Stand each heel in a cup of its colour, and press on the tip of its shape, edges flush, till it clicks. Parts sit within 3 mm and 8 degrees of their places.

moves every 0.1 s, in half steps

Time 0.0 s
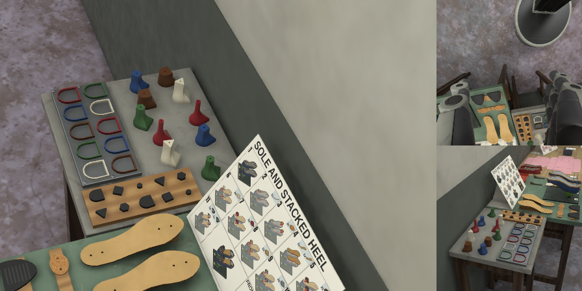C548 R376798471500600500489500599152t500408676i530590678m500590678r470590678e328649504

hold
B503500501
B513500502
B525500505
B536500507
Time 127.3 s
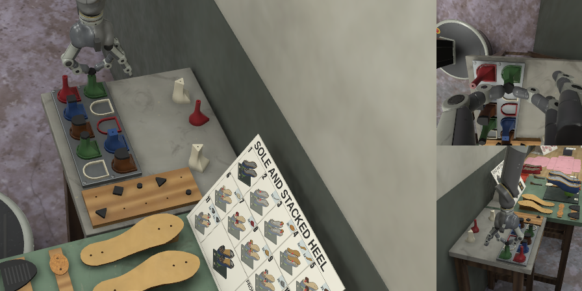C548 R454838607500600500593500537014t500479658i530595676m500517660r470594677e418678609

R500510500
R500508500
R500506500
hold
hold
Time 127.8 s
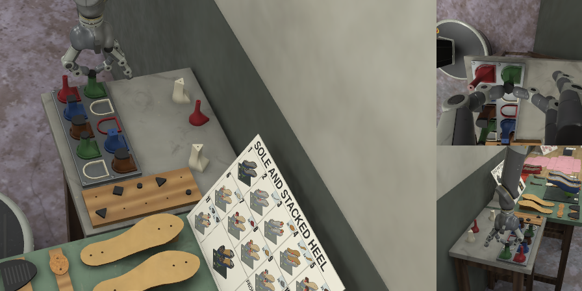C548 R455840607500600500593500538014t500480658i530595676m500517660r470594677e419679609

R500510500
R500518500
R500524500
R500524500
R500520500
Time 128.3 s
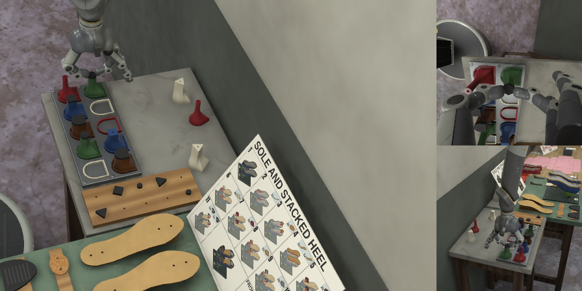C548 R455843607500600500593500537015t500479657i530595676m500517659r470594677e421681609

hold
hold
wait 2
R500502500t500505499i500499500m500493498
R500492500t500502500m500497500
R503482499500502500500t500499500i500501500m500500499
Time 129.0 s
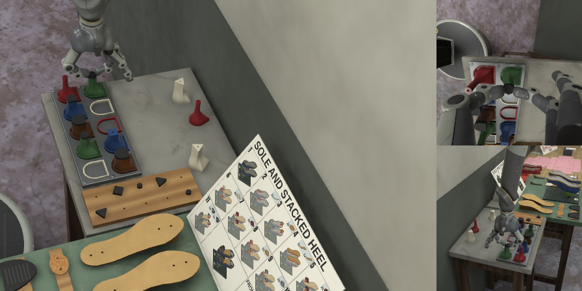C548 R455842607500600500593500537014t500479658i530594676m500517659r470594677e420680609

R509468499501506498500t500498499i500501500m500502499
R533458502502516494500t500496499m500504499
R555458506503524493500t500493500i500506497m500508501r500507497
R552468505503526493500t500493500i500516491m500508501r500517491
R533480504500524494500t500495501i500517490m500506501r500523486
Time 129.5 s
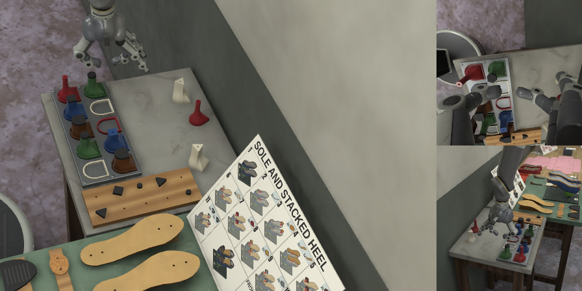C548 R465832608506600502598494519028t500473657i530605672m500524659r470605672e416675610

R515490501500514496500i500516490r500520486
Ri500515489m500502501r500513490
R501500498i500512491r500509493
Ri500508493
Rt500499501
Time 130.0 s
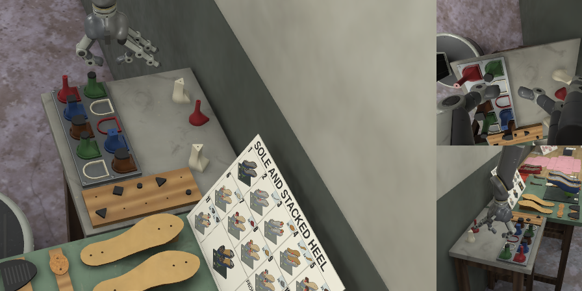C548 R466831608507600501598493516032t500471658i530622659m500527660r470624658e415675611

Rt500492507i500497502m500507506r500496503
Rt500474518i500492506m500527517r500485511
Rt500451520i500483512m500550519r500479515
Rt500448512i500477513m500555511r500472516
Rt500462503i500485508
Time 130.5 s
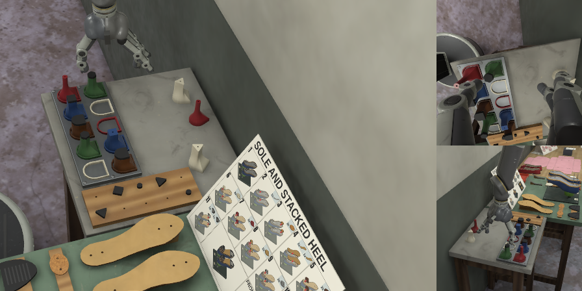C548 R466831608507600501598493516132t500424679i530597677m500579680r470600674e415675611

hold
Rt500488497i500502498m500506499r500495502
Rt500493498i500502498
R502500501t500501499i500497498m500496500r500494501
R511494500t500511500i500490497m500488500r500487501
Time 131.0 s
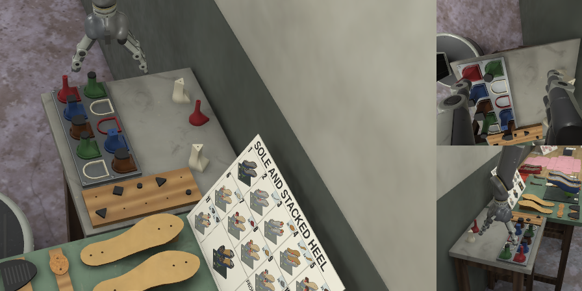C548 R467831608507600501598493516152t500410676i530586682m500587679r470588678e415675611

R521490502r500488500
R532494501t500510499m500490499r500490499
R539500504t500507499i500493498m500490499r500490499e506520511
R542502503t500507500i500489500m500489500r500489500e509522510
R544502504t500506500i500488500m500488500r500488500e513522505
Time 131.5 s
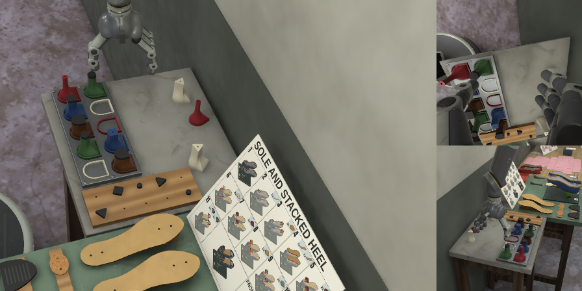C548 R476831609507600501599493516122t500424676i530570678m500569678r470570678e416679613

R542506503t500507500i500488500m500488500r500488500e514524503
R542506503t500507499i500489500m500488500r500488500e515524501
R542506503t500508499i500488500m500488500r500488500e515524501
R542506503t500508499i500488500m500488500r500488500
R542508503t500509500i500488500m500488500r500488500
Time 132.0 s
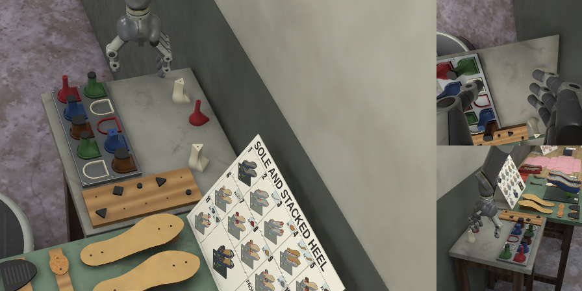C548 R488832610507600501599493516094t500435676i530553678m500552678r470552678e420686614

R542508503t500510500i500488500m500488500r500488500
R542508503t500511500i500488500m500488500r500488500
R539508504t500511500i500488500m500488500r500488500
R541508505t500511500i500488500m500488500r500488500
R542510503t500512500i500488500m500488500r500488500
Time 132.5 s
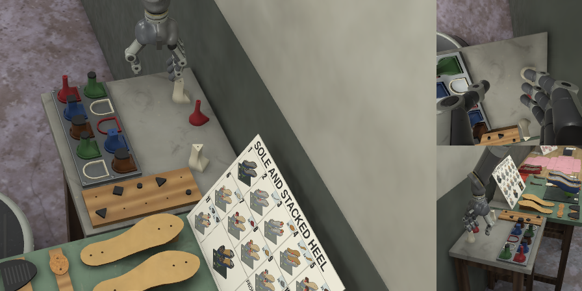C548 R500835611507600501599493516063t500449676i530536678m500534678r470535678e425694613

R542510503t500512500i500495500m500495500r500495500
R540508502t500512500i500495500m500495500r500495500
R540508502t500512500i500496500m500498500
R539508504t500512500
R533508504t500502500i500498500m500498500r500498500
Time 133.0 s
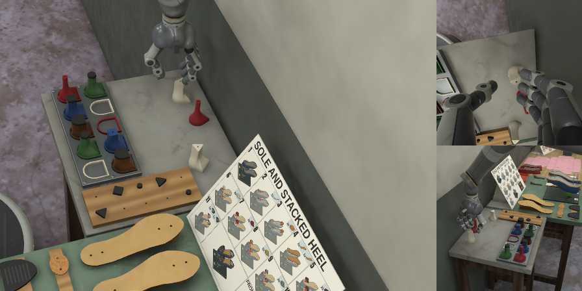C548 R511837612507600501599493516040t500465676i530528678m500528678r470528678e430704611

R527508502t500503499i500497499m500497499r500497499
R515504501t500501500i500499500m500500501r500499500
Rt500504500i500498500m500499500r500499500
Rt500507499i500498500m500498500r500498500
Rt500501500i500501500m500500499r500501500
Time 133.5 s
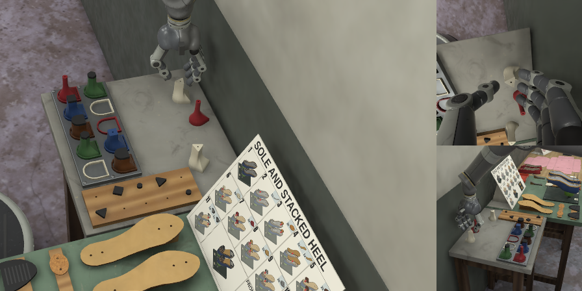C548 R513838612507600501598493516034t500469675i530526678m500526678r470526678e431707610

Rt500502500m500501500
hold
hold
R503518499
R503534499
R503536499
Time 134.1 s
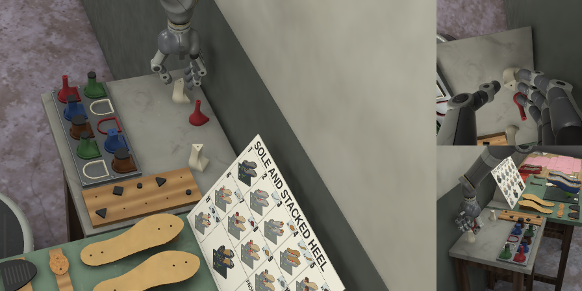C548 R514843612507600501599493516035t500470676i530528678m500528678r470528678e432710610

R500528500
R500514500
hold
hold
hold
Rt500508500i500492500m500492500r500492500
